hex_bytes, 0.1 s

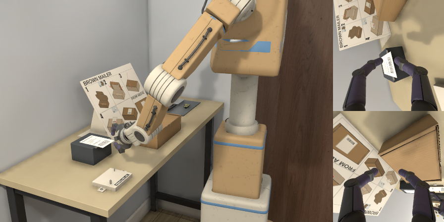R -38 520 1644, -52 85 -8, 42 17 -89, 48, tips 0 -33 146, 0 32 147. L -201 567 1288, -43 43 79, 25 90 -35, 26, tips 0 22 146, 0 -21 147. Base. Camera 666, 0 33 94, 100 0 0

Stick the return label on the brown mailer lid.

8008008008008008009EF8008008008008008007BF7FA7DC83A80A789CB2800800800800800800800800800
